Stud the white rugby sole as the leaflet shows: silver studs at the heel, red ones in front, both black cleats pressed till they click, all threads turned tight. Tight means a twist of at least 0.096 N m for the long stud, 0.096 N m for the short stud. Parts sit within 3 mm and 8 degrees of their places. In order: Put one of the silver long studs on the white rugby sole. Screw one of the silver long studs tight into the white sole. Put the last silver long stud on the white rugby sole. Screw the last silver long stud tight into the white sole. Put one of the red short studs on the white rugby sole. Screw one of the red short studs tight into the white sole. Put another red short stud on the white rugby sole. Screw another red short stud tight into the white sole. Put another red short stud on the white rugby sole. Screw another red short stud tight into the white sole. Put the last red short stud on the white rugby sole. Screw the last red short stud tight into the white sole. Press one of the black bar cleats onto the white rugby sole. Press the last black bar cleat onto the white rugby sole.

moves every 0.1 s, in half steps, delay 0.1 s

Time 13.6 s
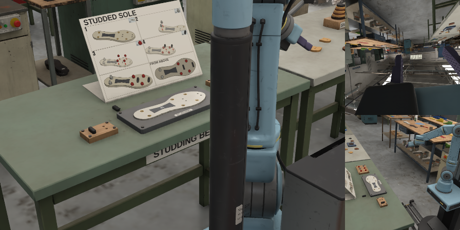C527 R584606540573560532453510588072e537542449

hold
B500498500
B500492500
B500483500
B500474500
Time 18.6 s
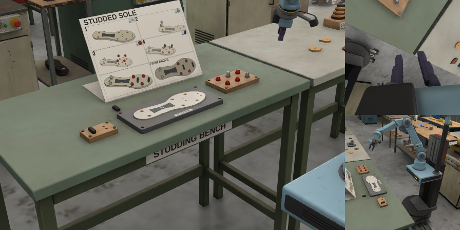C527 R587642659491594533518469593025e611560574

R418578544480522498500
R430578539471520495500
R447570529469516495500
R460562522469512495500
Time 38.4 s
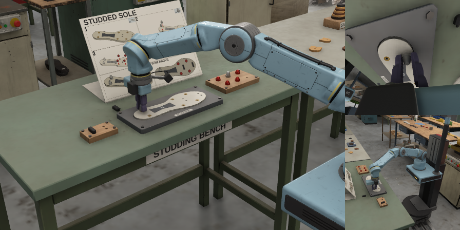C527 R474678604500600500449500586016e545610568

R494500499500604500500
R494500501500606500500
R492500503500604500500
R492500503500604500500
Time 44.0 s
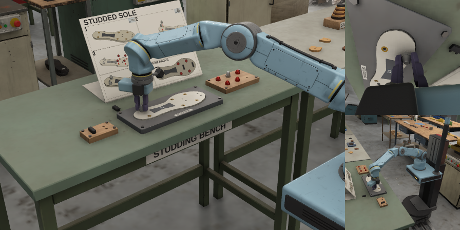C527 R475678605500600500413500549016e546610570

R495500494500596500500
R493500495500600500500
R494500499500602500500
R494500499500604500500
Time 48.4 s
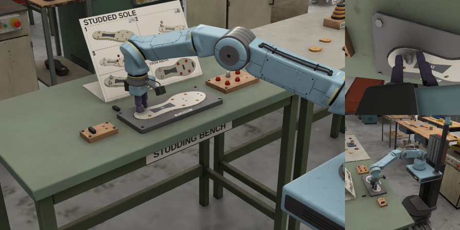C527 R472678603500600500526500597026e542612564

R510498499500396500500
R512500503500394500500
R511500505500394500500
R509500507500396500500
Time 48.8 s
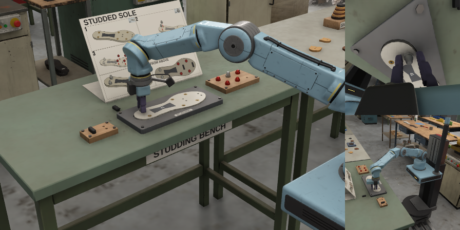C527 R474678603500600500457500590026e544609566

R507500507500400500500
R503500508500418500500
R497500508500442500474
R496502504500468500500
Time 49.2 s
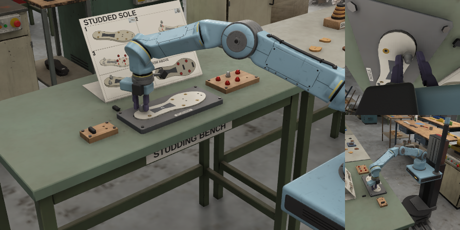C527 R475678605500600500410500543026e547609570

R498500502
hold
hold
hold
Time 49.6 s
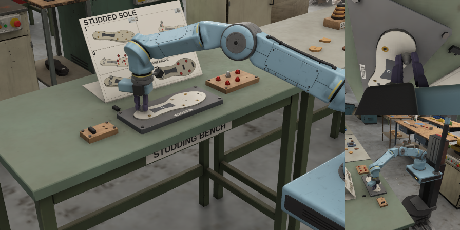C527 R475678605500600500406500535016e546610570

R500500500500502500500
R500500498500530500500
R498498496500568502500
R495498494500590502500
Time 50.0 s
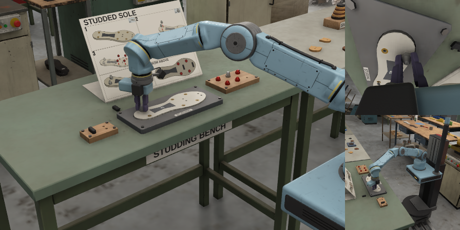C527 R474678605500600500418500557016e546610569

R495500494500598500500
R494500497500602500500
R494500499500604500500
R494500499500604500500
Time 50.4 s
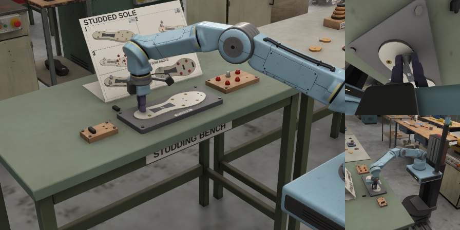C527 R473678604500600500471500596016e544610567

R492500501500604500500
R492500501500606500500
R492500503500606500500
R494500503500604500500
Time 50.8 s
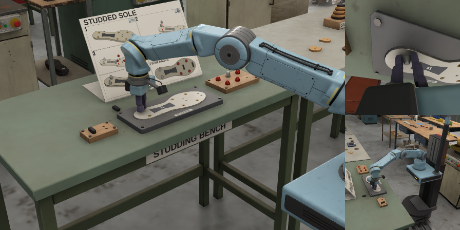C527 R472678605500600500557500582016e541614564

R496500504500606500500
R497500506500606500500
R497500508500604500500
R499500506500604500500
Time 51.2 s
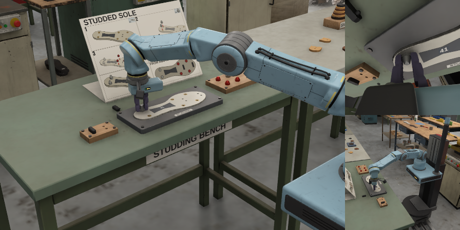C527 R471678606500600500597500525016e540617563

R501500506500604500500
R503498508500604500500
R505498508500604500500
R505500506500606500500
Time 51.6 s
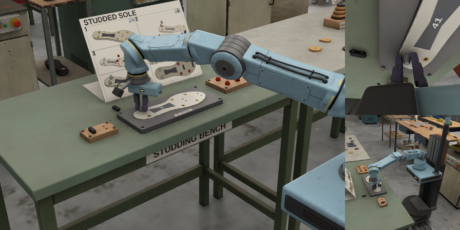C527 R471678607500600500585500448016e539619562

R504500504500602500500
R506500503500592500500
R506498501500576500500
R504498502500542500500
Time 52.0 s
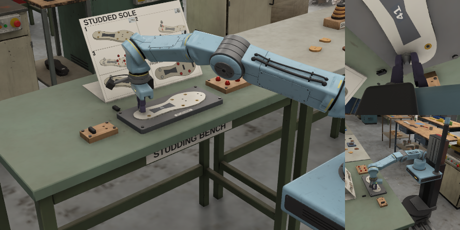C527 R472678608500600500528500404016e538618561

hold
hold
R500500500500500500510
hold
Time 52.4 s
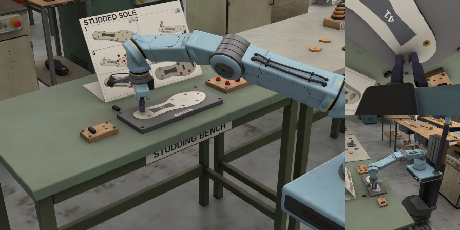C527 R472678608500600500517500401018e538618560

hold
hold
hold
R498500502500488500500
R494500505500468500500
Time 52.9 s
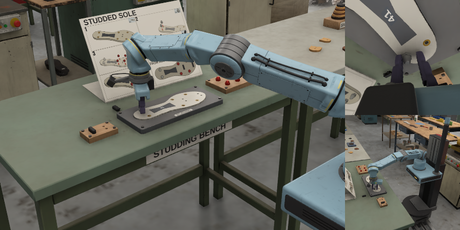C527 R472678608500600500517500401026e538618560

R492500505500442500500
R492502501500418500500
R493500495500402500500
R493500491500400500500
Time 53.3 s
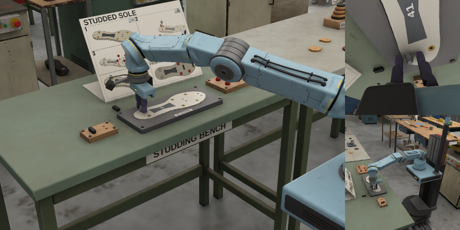C527 R471678609499600500556500417026e539621563

R493498491500398500500
R495500490502396498500
R499500490502394500500
R501500488500394500500
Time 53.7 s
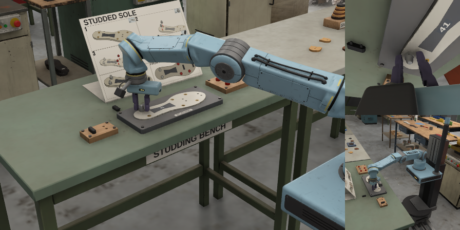C527 R470678607500600500598500480026e539622564

R503500490500394500500
R505500489500394498500
R507498489500394500500
R509500491500394500500
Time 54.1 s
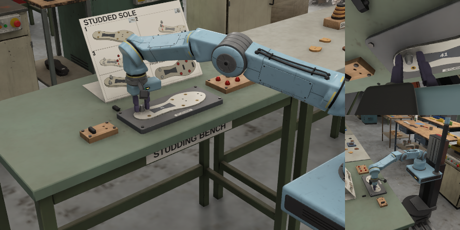C527 R470678604500600500582500558026e540617563

R510500495500394500500
R510500497500394500500
R512500499500394500500
R512500501502394500500
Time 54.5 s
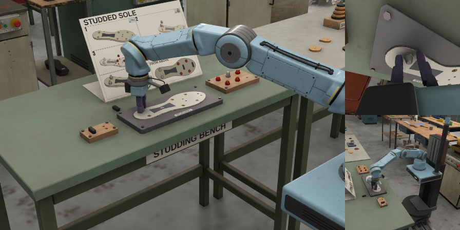C527 R472678603500600500504500600026e543610565

R511500505502394500500
R509498505500394500500
R509500507500398500500
R505502508500410500500
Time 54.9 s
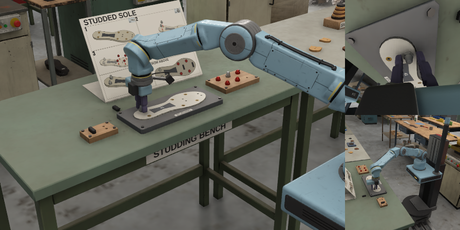C527 R475678604500600500431500572026e546608569

R499500508500432500500
R495500507500458500474
R496500504500482500500
hold
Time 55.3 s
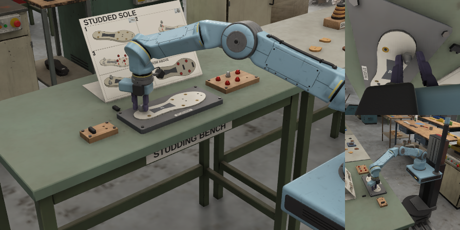C527 R475678605500600500407500536026e547610570

hold
hold
hold
R500500500500520500500
